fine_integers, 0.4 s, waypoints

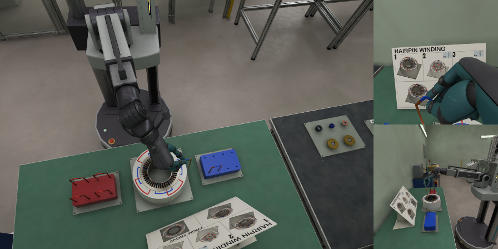R 712 258 311, 0 67 -74, 100 0 -1, 0, tips 15 40 122, 23 53 121, 5 52 123, -8 28 69, -16 30 61. Base. Camera 979 183 1081, -46 12 -88, 12 99 7
71232,25778,31112,-17948,-17862,-6830,0,1452,3990,12184,2285,5252,12050,510,5185,12262,-792,2841,6874,-1608,2960,6056,0,0,0

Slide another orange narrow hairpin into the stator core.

75590,18792,30385,-17997,-17867,-6834,0,1729,5751,11450,2159,4493,11793,503,4375,11856,-828,2858,6573,-1521,3002,6245,-1,-15,-2
